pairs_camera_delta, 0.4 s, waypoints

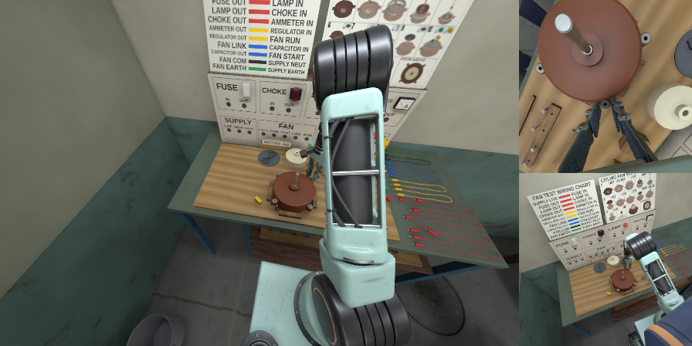R 240 12 794, 0 63 78, -57 -64 52, 23. Base. Camera 721, 0 -63 -78

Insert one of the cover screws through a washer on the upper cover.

position x=+2 y=-11 z=-20 | base forward=+0 left=+0 turn_left=+0.0
